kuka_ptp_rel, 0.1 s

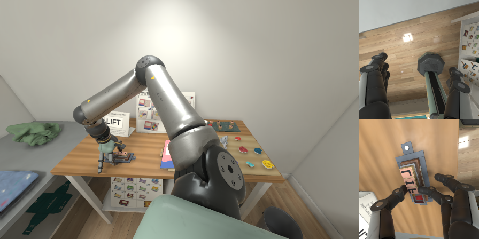R joints -52 139 32 99 -61 13 42, 555 -394 43, 6 -18 -98, -13 97 -19, 20, tips 0 -33 145, 23 41 147, 0 4 139, -23 102 130. L joints 144 30 -137 90 -78 44 -134, 553 278 263, 0 0 -100, 0 -100 0, 126, tips 0 76 145, 23 -74 147, 0 -74 147, -23 -74 147. Torso joints 670. Base. Head -71 33. Camera 84 -85 567, 27 -79 -55, -95 -32 0

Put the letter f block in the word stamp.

R: GRIP(5.2)
R: SET_thumb({thumb_x 0.0, thumb_y -6.3, thumb_z 0.6})
R: SET_middle({middle_x 0.0, middle_y 5.6, middle_z 2.8})
